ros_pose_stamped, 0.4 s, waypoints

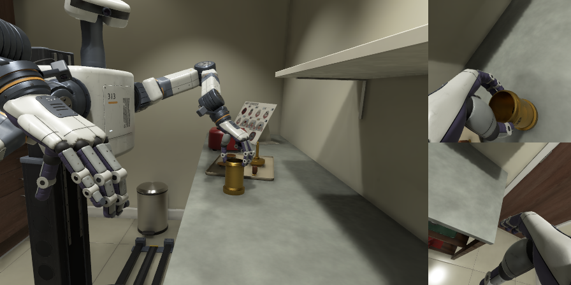R 342 -469 1000, 0 0 -100, 100 0 0, 96, tips 15 -12 123, 21 106 124, 4 106 125, -13 107 122, -28 104 102. L 483 124 911, 0 1 -100, -96 28 0, 57, tips 14 -10 124, 24 -82 125, 6 -82 125, -11 -42 56, -22 -42 51. Base. Camera 582 -774 1147, -19 96 -19, 98 20 3
right_pose: {position: {x: 0.3423, y: -0.4689, z: 1.0003}, orientation: {x: 0.707, y: 0.707, z: 0.001, w: 0.000}}
right_gripper: {position: 0.0960}
right_thumb: {thumb_x: 0.0149, thumb_y: -0.0120, thumb_z: 0.1231}
right_index: {index_x: 0.0211, index_y: 0.1057, index_z: 0.1242}
right_middle: {middle_x: 0.0039, middle_y: 0.1063, middle_z: 0.1253}
right_ring: {ring_x: -0.0126, ring_y: 0.1067, ring_z: 0.1216}
right_little: {little_x: -0.0281, little_y: 0.1044, little_z: 0.1022}
left_pose: {position: {x: 0.4835, y: 0.1245, z: 0.9112}, orientation: {x: -0.600, y: 0.800, z: 0.001, w: 0.004}}
left_gripper: {position: 0.0567}
left_thumb: {thumb_x: 0.0144, thumb_y: -0.0103, thumb_z: 0.1242}
left_index: {index_x: 0.0237, index_y: -0.0816, index_z: 0.1253}
left_middle: {middle_x: 0.0060, middle_y: -0.0823, middle_z: 0.1251}
left_ring: {ring_x: -0.0105, ring_y: -0.0423, ring_z: 0.0558}
left_little: {little_x: -0.0220, little_y: -0.0415, little_z: 0.0508}
base: {forward: 0.0000, left: 0.0000, turn_left: 0.000}

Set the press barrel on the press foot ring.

right_pose: {position: {x: 0.3429, y: -0.4693, z: 1.0001}, orientation: {x: 0.707, y: 0.707, z: 0.000, w: 0.000}}
left_pose: {position: {x: 0.4816, y: 0.1241, z: 0.9072}, orientation: {x: -0.335, y: 0.942, z: 0.000, w: -0.001}}
left_gripper: {position: 0.0418}
left_thumb: {thumb_x: 0.0184, thumb_y: -0.0405, thumb_z: 0.1192}
left_index: {index_x: 0.0225, index_y: -0.0670, index_z: 0.1234}
left_middle: {middle_x: 0.0059, middle_y: -0.0665, middle_z: 0.1212}
left_ring: {ring_x: -0.0107, ring_y: -0.0426, ring_z: 0.0555}
left_little: {little_x: -0.0215, little_y: -0.0411, little_z: 0.0511}
